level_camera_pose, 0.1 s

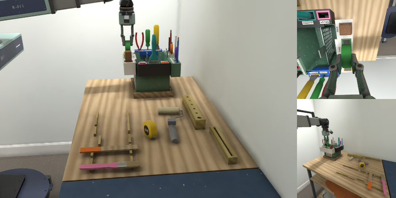R -98 312 1355, 0 100 0, -99 0 -10, 22. Base. Camera 560, 0 41 91, 100 0 0
R476578589500600500401500490022 B500500500

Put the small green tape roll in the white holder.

R475580589500600500401500490001
